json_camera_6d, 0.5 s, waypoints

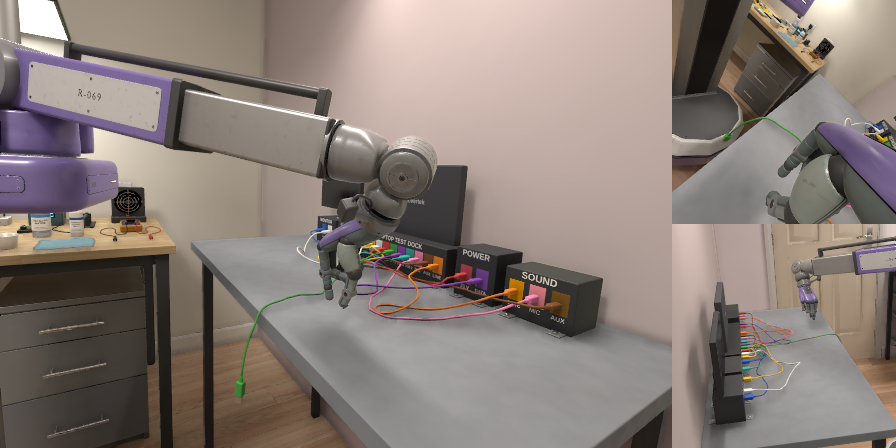R 1 112 557, -4 99 14, -63 -14 76, 5, tips 15 30 122, 16 65 122, 6 36 87, -9 31 79, -19 33 71. Base. Camera 248, 5 -99 -14
{"arm": {"position": [0.001, 0.112, 0.557], "rotation": [-0.774, 0.058, -0.630, -0.631, -0.140, 0.763], "gripper": 0.005, "thumb": [0.015, 0.030, 0.122], "index": [0.016, 0.065, 0.122], "middle": [0.006, 0.036, 0.087], "ring": [-0.009, 0.031, 0.079], "little": [-0.019, 0.033, 0.071]}, "base": [0.000, 0.000, 0.000]}

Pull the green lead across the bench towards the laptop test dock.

{"arm": {"position": [0.000, 0.111, 0.557], "rotation": [-0.775, 0.058, -0.630, -0.631, -0.139, 0.763], "gripper": 0.005, "thumb": [0.015, 0.030, 0.122], "index": [0.015, 0.065, 0.122], "middle": [0.006, 0.036, 0.087], "ring": [-0.008, 0.031, 0.078], "little": [-0.018, 0.033, 0.071]}, "base": [-0.064, 0.098, -0.002]}
